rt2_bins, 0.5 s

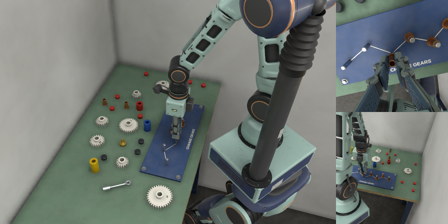R 248 182 73, 0 0 -100, 61 -79 0, 14. Camera -399 715 992, 57 -43 -70, -59 -81 2

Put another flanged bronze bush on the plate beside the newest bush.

0 128 128 106 128 128 128 255
